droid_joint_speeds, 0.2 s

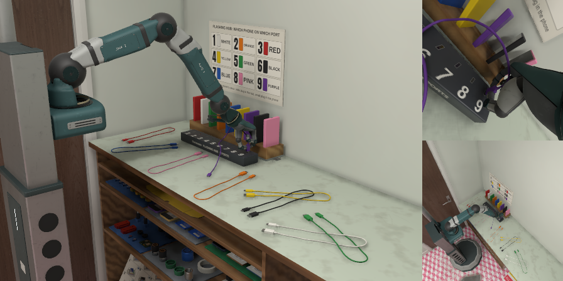R joints 11 64 86 -11 -16, 705 -124 53, 6 -18 -98, 100 2 5, 4, tips 19 34 105, 21 60 108, 6 46 62. Torso joints 742. Base. Camera -549 -1573 732, 56 76 -32, 80 -60 -1

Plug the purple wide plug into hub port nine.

[0.00, 0.02, -0.01, -0.02, -0.03, 1.00, -0.004, 0.000, 0.006, 0.000, 0.000, 0.000, 0.000, 0.000, 0.000, -0.001, 0.000, 0.000, 0.00]
